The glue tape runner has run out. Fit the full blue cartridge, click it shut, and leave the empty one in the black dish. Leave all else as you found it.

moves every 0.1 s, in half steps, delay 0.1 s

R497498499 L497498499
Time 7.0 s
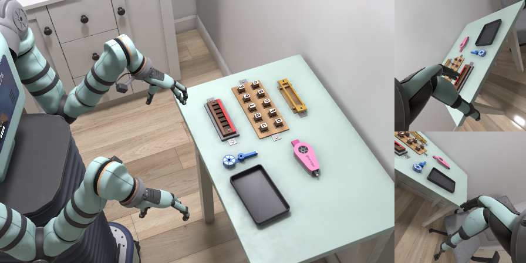C552 R463751390500600500600500499081t513490603i518589604m503590605e390759375 L460754480500600500400500501080t513510603i518411604m503410605e385760481

B504500502
B513501505
R503498501 L503498501 B525502510
B538503516
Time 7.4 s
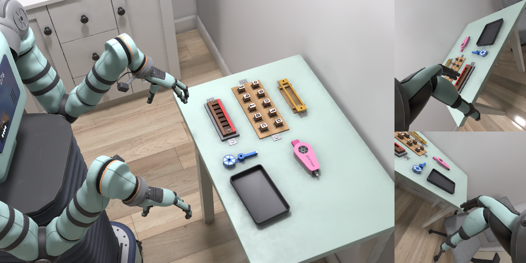C552 R466751391500600500600500500081t513490603i518589604m503590605e393759375 L462754481500600500400500500080t513510603i518411604m503410605e387760482

B548504520
B555505523
B560505525
B561505525
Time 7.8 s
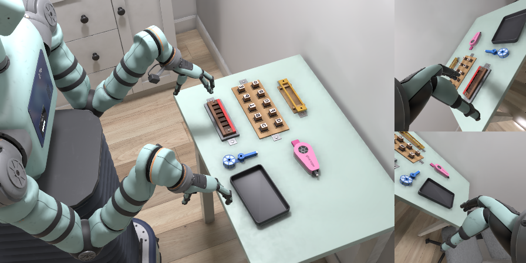C552 R492752400500600500600500507081t513490603i518589604m503590605e416759379 L482754490500600500400500493080t513510603i518411604m503410605e404760485

B559505525
B555505523
B548504520
B538503516
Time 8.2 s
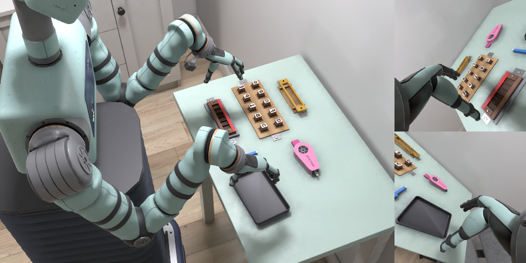C552 R519752413499600500599501514081t513490603i518589604m503590605e446759386 L503754502500600500401500486080t513510603i518411604m503410605e425760491

B527502511
B514501506
hold
hold
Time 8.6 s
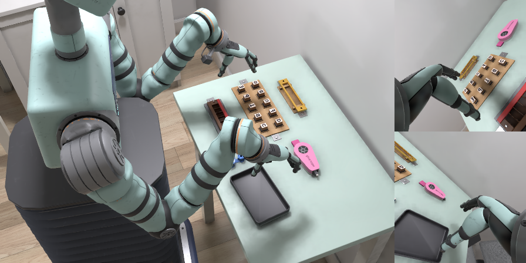C552 R529752419499600500599501517081t513490603i518589604m503590605e459759391 L511755507500600500401500483080t513510603i518411604m503410605e435761494

hold
hold
hold
hold
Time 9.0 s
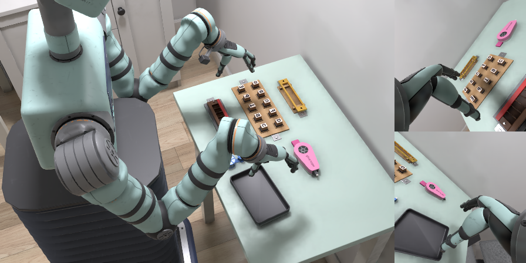C552 R528751418500600500599500517081t513490603i518589604m503590605e460759391 L510754507500600500401500483080t513510603i518411604m503410605e436760495

hold
hold
Lt501500500
Lt517490502i501494498m500497500
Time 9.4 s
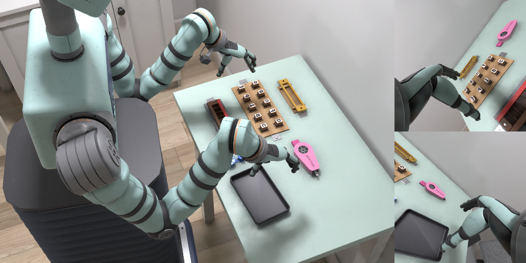C552 R528751418500600500599500517081t513490603i518589604m503590605e460759391 L510754507500600500401500483080t513510603i518411604m503410605e436760495

Lt542465496i502486493m500488497
Lt549440481i504473482m500476492
Lt529425465i504475482m500469485
Lt496432462m500477487
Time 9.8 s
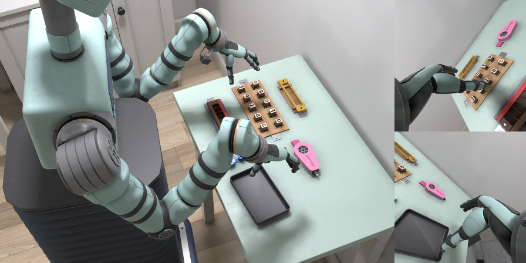C552 R529752418500600500599500517081t513490603i518589604m503590605e460759391 L510754507500600500401500483064t561469595i520392594m503392601e436760495

Lt482457475
Lt484481490i500499498m500495495
Lt493498501i496509508m500506505
Lt495512508i492535520m500539516
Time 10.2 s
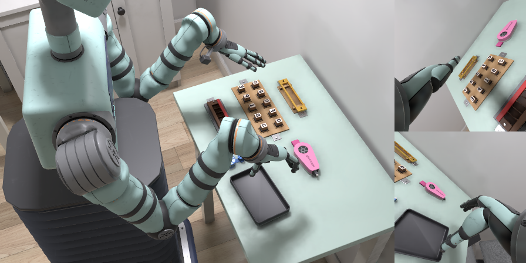C552 R528751418500600500599500517081t513490603i518589604m503590605e460759391 L510754507500600500401500483023t551415564i522384586m503375589e436760495

Lt490524511i492559520m501577500
Lt481534506i496559510m502577469
Lt475536497i500540500m501547461
Lt481526494i501519497
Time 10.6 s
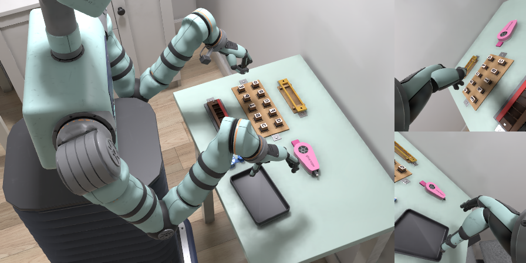C552 R528751418500600500599500517081t513490603i518589604m503590605e460759391 L510754507500600500401500483000t535441574i514446608m504457581e436760495

Lt487516495i501509498
Lt495505497m501501495
R501500502t500503501i500497501m500497500 L502498499t498501499i500503499
R504508507t500505501i500495501m500495500e510498476 L505504494501504497500t499501499i500502499e496504519
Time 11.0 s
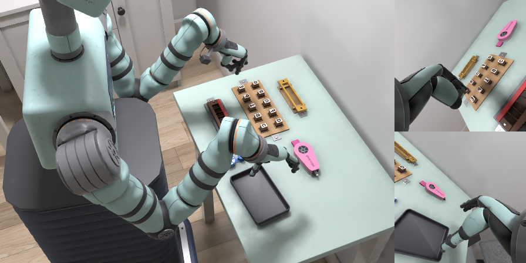C552 R529752418500600500599500517081t513490603i518589604m503590605e460759391 L510754507500600500401500483000t520462568i515458605m505463564e436760495

R512516518500498500500m500495500e522494454 L515510483501512494500e488506547
R530526545500492500500t500505500i500495500m500495500e547482441 L534514465501528487500t498501499e490502589
R548538567502490499500t500502500i500499500m500499500e567468445 L555520446500542478500i500501500e498490625
R559554580502488499500t500514501i500492501m500496500e564466473 L567532435496552476500i500502500e507482614
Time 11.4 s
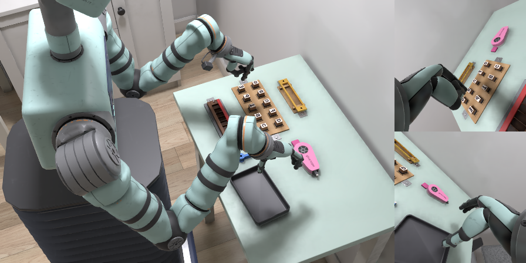C552 R534757425500600499598500520074t513496604i518582605m503583605e465757383 L516757501507600501400507498000t518462567i515460604m506464563e434761505

R565562589502488499500t500501500i500499500m500498500e558468507 L574540431492558474500i500501500e517480575
R565558592502488499500t500510501i500493501m500496500 L576544427490558471500i500499500
R562550588503486498500t500495499i500502499m500499500e562456531 L575546425488560472500
R554540577503488498500e561452526 L576544427485560474500
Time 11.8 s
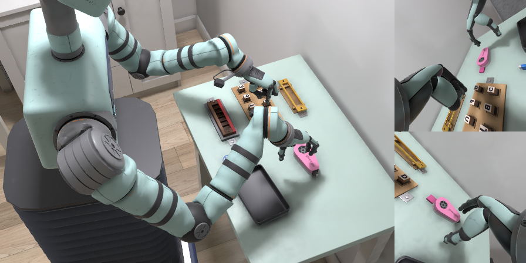C552 R548770445499600498596501528063t513503605i518577606m503580605e479750383 L534767485523597490411525538000t518463567i515461604m506464563e438757522

R545532559503490498500e551454526 L574542431481556476500
R526520538i500502500e533468514 L567538442483548478500i500499501
R510508518t500499500e518482502 L555530456486538483500
L531516471490522490500
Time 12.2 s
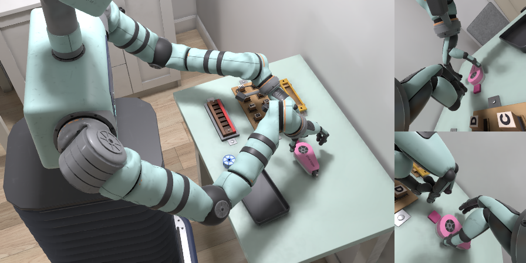C552 R556777456500600499594501534070t513498604i518581605m503580605e490741388 L549777471530591470437542565000t518463567i515461604m506464563e453749525

L512504485494510495500
hold
hold
hold
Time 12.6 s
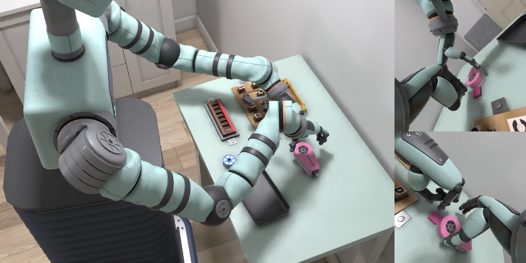C552 R556777456500600500594500534070t513498604i518581605m503580605e490740388 L552778468530588464443547568000t518463567i515460604m506464563e458747522

hold
hold
R499496498
R496494498 L496494498
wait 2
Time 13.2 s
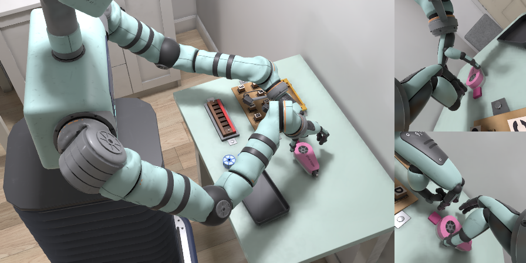C552 R556777456500600500594500534070t513498604i518581605m503580605e490740388 L552778468530588464443547568000t518463567i515460604m506464563e458747522

Rt500501500m500499500 L499498498
R494504499t500506500i500495500m500495500 L498504489
R491512497 L496512483
R489516495t500505500m500495500 L496516483
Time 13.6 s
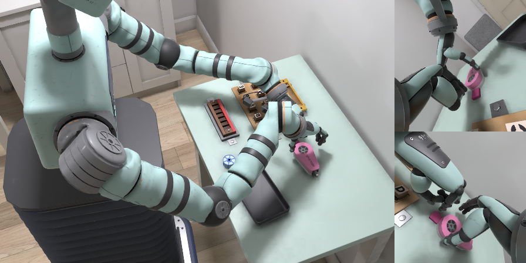C552 R556777456500600500594500534067t513499604i518580605m503579605e490740388 L552779467530588464443547568000t518463567i515460604m506464563e458747521

R491516497t500505500i500496500m500495500 L495518486
R494514499t500505500i500495500m500495500 L496516491
R497508499t500505500m500495500 L498512497
Rt500505500i500495500m500495500 L497510499
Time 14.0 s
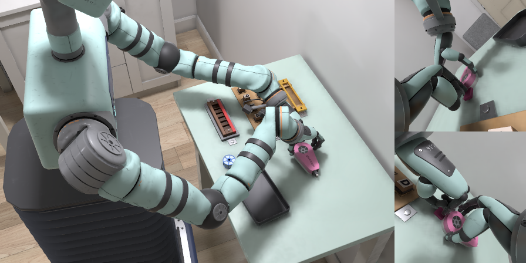C552 R555782455500600500594500534053t513507604i518573605m504572605e488742387 L552784464530588464443547568000t518463567i515460604m506464563e458748518

R499500498t500505500i500495500m500495500 L497510502
Rt500499500i500495500m500500499 L497514502
R500500500t500503500i500498500m500498500 L498516501i499500500
Rt501513499i500492499m500495499 L500516500
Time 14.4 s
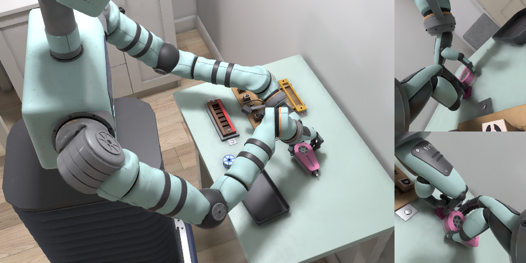C552 R554782455501600500594500534048t513509604i518570605m503570605e488742387 L551784464531588463444548567000t518463567i515458605m506464563e458748518

Rt501523496i500486498m500491499 Li500502499
Rt502524495i499484497m500490498 Li500503499
Rt502525495i499483497m500489498
R502500499
Rm501489498 Li500504499
R501498497
R501496497501500502500 L500516500i501504499
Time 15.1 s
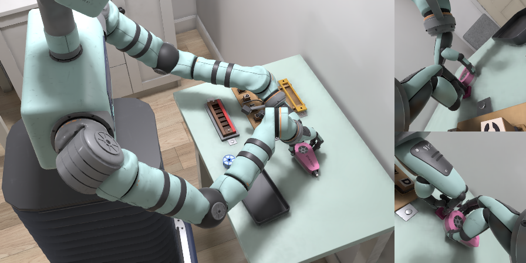C552 R554782455500600500594500534045t513511605i518568605m503569605e489742388 L551784464531588463444548567000t518463567i514458605m506464563e458748517

R502492496504500502500 L500516500i500503499
R502486496
R501482497503500501500 Li500504499
R501484497 Li501505498
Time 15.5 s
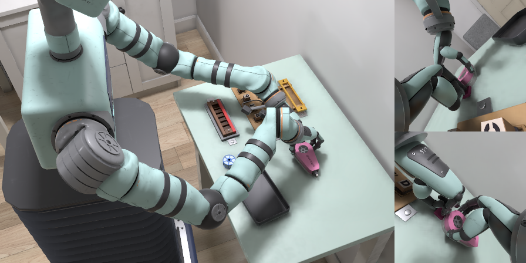C552 R554781455500600502594500534045t513511605i518568605m503569605e489742387 L551784464531588463444548567000t518463567i514458605m506464563e458748517

R502486499 L501510497
R501488502498502501500 L501496497i501505498
R500488500497502499500 L498484497
R497486499496500498500 L496474498i500504499
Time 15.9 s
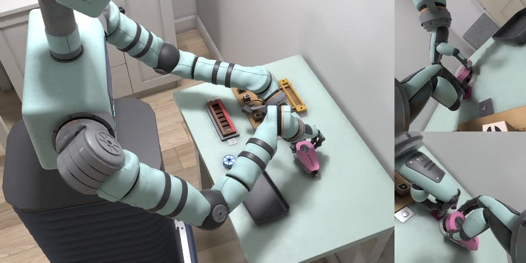C552 R555779455499600502594500534044t513511605i518567605m503569605e489741387 L552784464530588463444548567000t518463567i515460604m506464563e458748518

R496486498 L494472499i500499500
L494478499i499497501
R497494499 L497486499
R499496498
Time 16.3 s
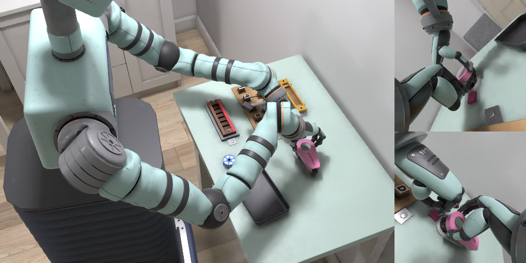C552 R555776455500600500594500534044t513511605i518567605m503569605e489741387 L551780464530588464443547568000t518463567i515463603m506464563e458748520

Li500499501
hold
hold
R500494493 L496488501
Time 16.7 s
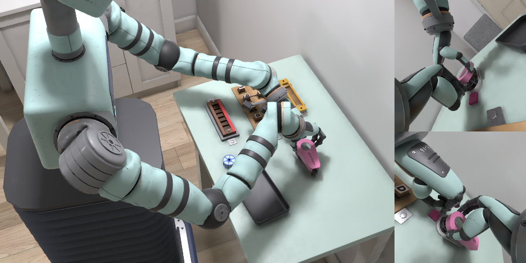C552 R555776455500600500594500534044t513511605i518567605m503569605e489741387 L552779464530588464443547568000t518463567i515460604m506464563e458748520

R505494482500498500500 L493476504
R514494459500496500500 L487452523501496502500
R522494437500494500500 L477428545504490502500
R529494422500492500500 L464412568506486505500e471490563
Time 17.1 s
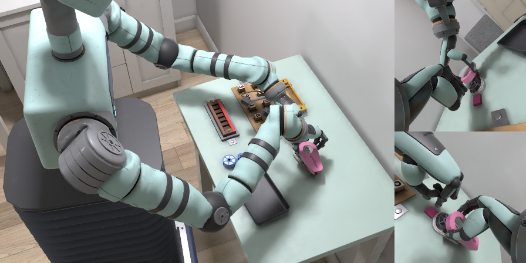C552 R557776450500600500594500535044t513511605i518567605m503569605e490741383 L550774466530589465442546567000t518463567i515461604m506464563e457747524

R532498415500492500500 L455410586507482507500e465486570
R531500418500494500500 L450432594507480507500e459484571
R527506429500494500500 L451458596506480508500e454484568
R519520453 L453478597506480508500e450486558
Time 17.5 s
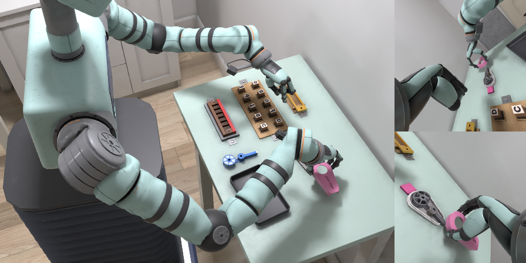C552 R564776433500600500592500540044t513511605i518567605m503569605e490738371 L541757484531592474432540561000t518463567i515461604m506464563e449745539

R510532476 L453490597507480510500e444486553
R502528492499500498500 L451496599505480511500
R498516497 L453498597505480511500
R497508499 L455498591506482508500
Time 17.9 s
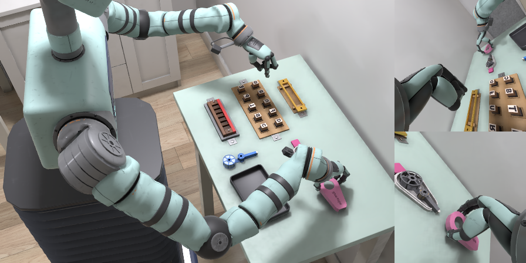C552 R567782426500600500591500542044t513511605i518567605m503569605e490738368 L531755505528594482421533551000t518463567i515461604m506464563e436741551

R497502499 L462498579506484508500
L474498554503488505500e471488517
R499498498 L485498527502494503500
Rt501525494i499485498 L492498510
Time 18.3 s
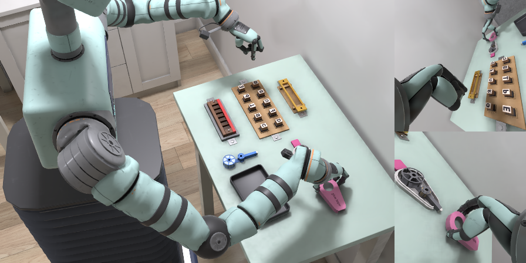C552 R567783426500600500591500542044t513511605i518567605m503569605e489739368 L524755521524596488414527543000t518463567i515461604m506464563e425737558

L498496501
hold
hold
R497498499t500519497i499489499m500492499
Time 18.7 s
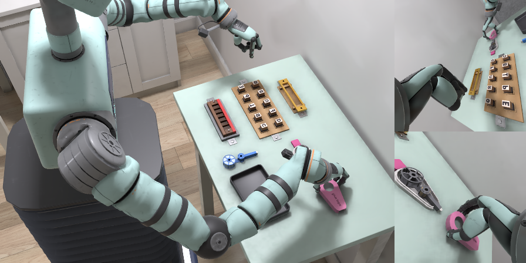C552 R567783426500600500591500542044t513511604i518567605m503569605e489739368 L522755524523597489413526542000t518463567i515461604m506464563e425737559

Rt500506500i500496500m500497500
Rt500499500i500501500m500501500
R499498498t500499500i500501500
Rt500499500i500502500m500502500
R497494499t500498500i500502500m500502500
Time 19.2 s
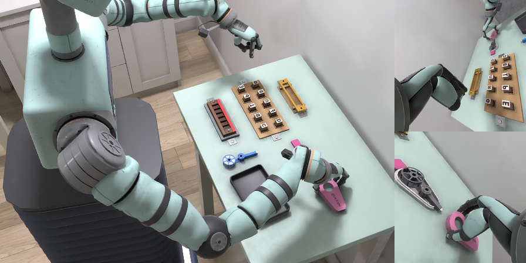C552 R567784426500600500591500542048t513509605i518569605m503571605e489739368 L522755524524597489413526542000t518463567i515461604m506464563e425737559

R497486499t500494500i500506500m500505500
R497478499t500495500i500505500
R493466512t500497500i500503500m500502500
R486460529500502500500m500499500
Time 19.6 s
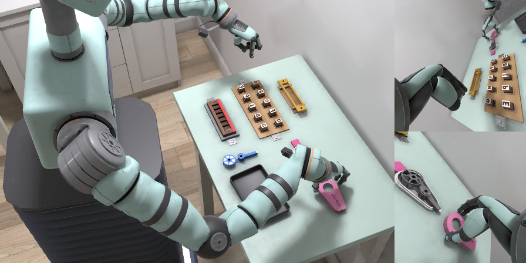C552 R567781426500600500591500542057t513505605i518574605m503575605e489738368 L522755524524597489413526542000t518463567i515461604m506464563e425737559

R474472558500506500500t500501500
R466488581500508500500
R461494592500508500500
R459496593500506500500e501506562
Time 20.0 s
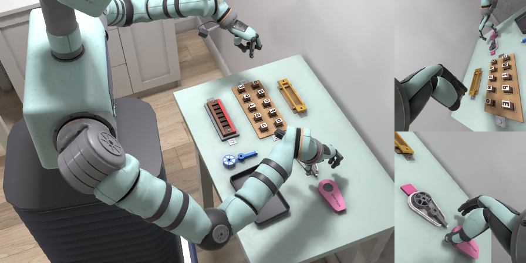C552 R562776438500600500592500538057t512504605i518574605m503574605e490739375 L522755524523597489413526542000t518463567i515461604m506464563e425737559

R466496574500506500500
R477496552
R486498526502502499500
R493500507
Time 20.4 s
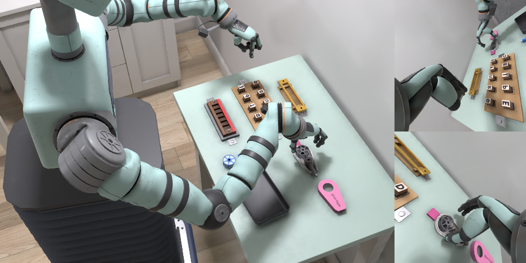C552 R555776455500600499594500534057t512505605i518574605m503574605e490741387 L522755524524597489413526542000t518463567i515461604m506464563e425737559

hold
hold
hold
hold
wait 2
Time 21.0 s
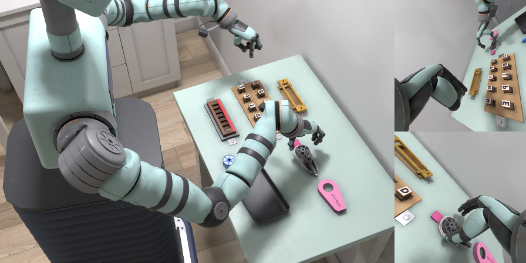C552 R554776456500600500594500534057t512505605i518574605m503574605e489741387 L522755524524597489413526542000t518463567i515461604m506464563e425737559

hold
hold
R499498496
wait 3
R498504497t500504500i500495500m500495500
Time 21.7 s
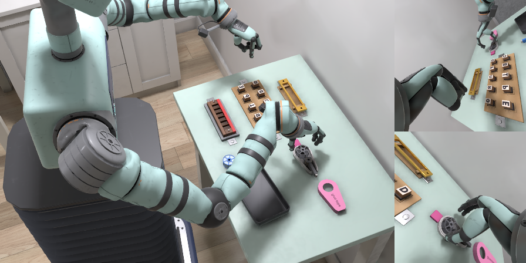C552 R555776456500600500594500534057t512505605i518574605m503574605e489741387 L522755524524597489413526542000t518463567i515461604m506464563e425737559

R499512496
R499516496t500504500m500495500
R498516497t500504500i500495500m500495500
R499512498t500504500i500495500m500495500
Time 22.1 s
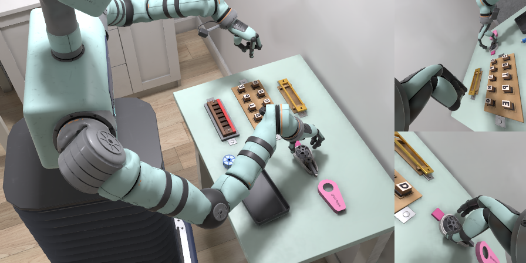C552 R555779455500600500594500534049t513508605i518570605m503569605e489742387 L522755524524597489413526542000t518463567i515461604m506464563e425737559

R499508498t500504500i500495500m500494500
Rt500504500i500495500m500494500
R499500498t500504500i500495500m500494500
Rt500504500i500494500m500494500
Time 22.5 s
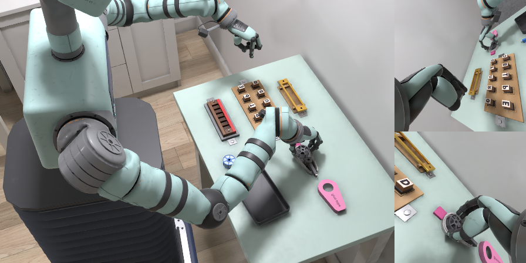C552 R555782455500600500594500534037t513513605i518563606m503562606e488742387 L522755524524597489413526542000t518463567i515461604m506464563e425737559

R499498498t500505500i500494500m500494500
R498498497t500501500i500494500m500494500
Rt500504499i500498499m500499499
Rt501511498i499495498m501498498
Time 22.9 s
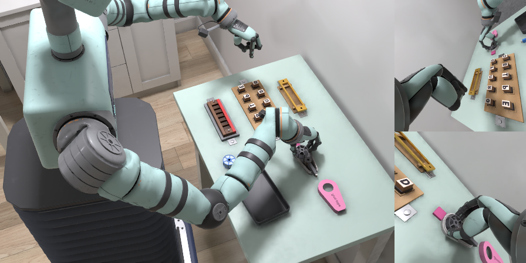C552 R555782455500600500594500534030t513514605i518558606m503556606e488742387 L522755524524597489413526542000t518463567i515461604m506464563e425737559

Rt501518496i499492497m501497498
Rt501518496i499490497m500495498
Ri500489497m500494498
hold
R499488498
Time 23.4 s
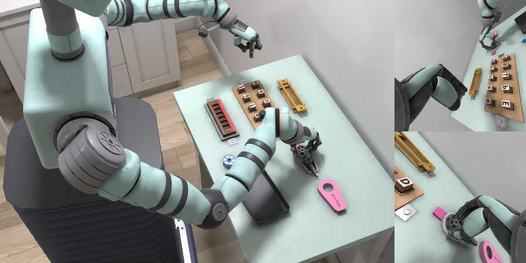C552 R555782455500600500594500534028t512517604i518558605m503557605e488742387 L522755524524597489413526542000t518463567i515461604m506464563e425737559

R496476498
R490460492
R479450483500498500500
R456462467500496500500
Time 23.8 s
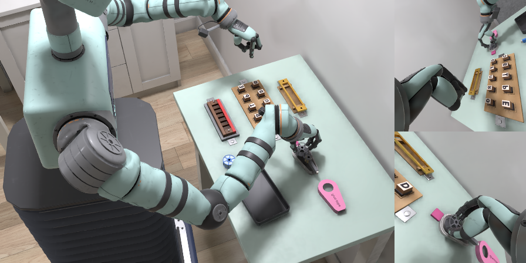C552 R554778455501600500594500534028t512517604i518558605m503557605e488742386 L523755524524597489413526542000t518463567i515461604m506464563e425737559

R435480450498494501500e466526443
R421492440499494503500e457528433
R415498435501494502500
R415498435500494500500
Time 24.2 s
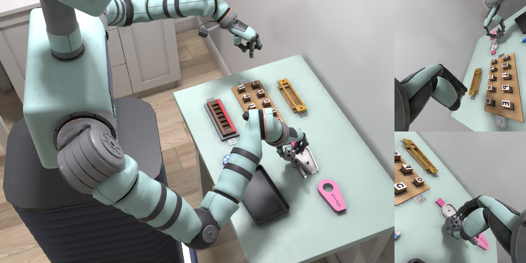C552 R541772445500600500593500537028t512517604i518558605m503557605e482747375 L522755524524597489413526542000t518463567i515461604m506464563e425737559

R416500436498494501500
R427504446499494503500
R445508458499494503500
R466508475
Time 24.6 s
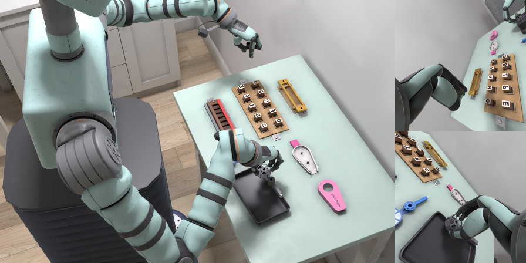C552 R524773432501600500591499542028t512517604i518558605m503557605e468752360 L522755524524597489413526542000t518463567i515461604m506464563e425737559

R483508490
R494504495
Rt503517496
hold
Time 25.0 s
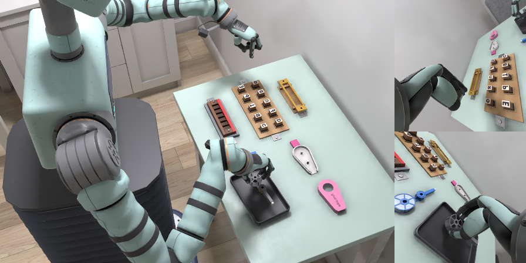C552 R520774429500600500590500543028t512517604i518558605m503557605e464752356 L523755524524597489413526542000t518463567i515461604m506464563e425737559

hold
R496506501500504500500
R491516501500508500500
R493522500500506500500
